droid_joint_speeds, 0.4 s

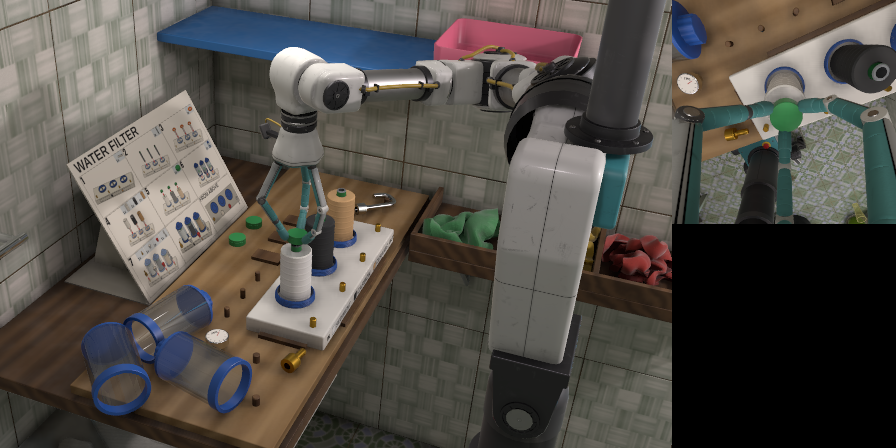R joints 52 66 -56 128 77 -98 -161, 452 -307 967, 0 0 -100, -79 -61 0, 29, tips 0 -19 198, 20 12 199, -18 11 199. Torso joints 430. Base. Camera -25 841 1702, 29 -82 -50, -93 -36 5

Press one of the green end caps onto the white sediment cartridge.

[0.10, -0.17, -0.07, -0.13, 0.04, -0.24, 0.04, 0.92, 0.000, 0.000, 0.000, 0.000, 0.000, 0.000, 0.000, 0.000, 0.000, 0.000, 0.000, 0.000, 0.000]
